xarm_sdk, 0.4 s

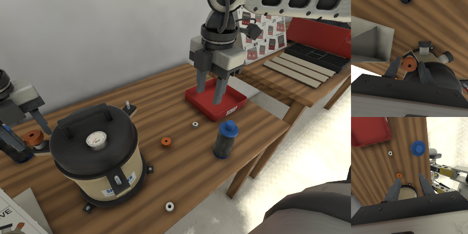R 371 -276 251, 0 0 -100, -99 -13 0, 48. L 481 127 202, 0 1 -100, 37 -93 0, 48. Base. Camera 111 -39 508, 62 -34 -70, -48 -88 0
right.set_servo_cartesian([371.3, -275.5, 251.3, -180.0, 0.2, -82.6])
right.set_gripper_position(369)
left.set_servo_cartesian([481.4, 126.5, 202.2, -179.7, -0.1, 21.6])
left.set_gripper_position(372)
base.move(0.0, 0.0, 0.0)

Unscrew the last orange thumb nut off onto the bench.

right.set_servo_cartesian([371.3, -275.7, 251.6, -180.0, 0.2, -82.6])
left.set_servo_cartesian([481.2, 126.1, 202.0, -179.7, 0.0, -34.1])
base.move(0.1, 0.0, 0.0)
